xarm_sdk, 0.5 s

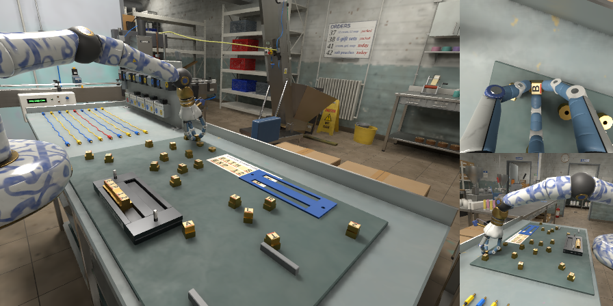R 729 221 36, 30 10 -95, -16 -97 -15, 20, tips 0 -19 146, 16 10 146, -14 8 146. Base. Camera 178 -646 346, 61 71 -35, 77 -64 4
arm.set_servo_cartesian([729.3, 221.5, 35.7, -171.0, -15.9, -12.0])
arm.set_gripper_position(117)
arm.move_thumb(0.0, -18.7, 146.3)
arm.move_index(16.2, 9.7, 146.3)
arm.move_middle(-13.8, 7.8, 146.1)
base.move(0.0, 0.0, 0.0)

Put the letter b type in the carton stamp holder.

arm.set_servo_cartesian([728.1, 221.1, 35.4, -171.0, -15.9, -12.0])
arm.set_gripper_position(1)
arm.move_thumb(0.0, -8.7, 143.3)
arm.move_index(6.2, 1.6, 142.0)
arm.move_middle(-8.1, 4.3, 142.2)
base.move(-0.1, 0.0, 0.0)
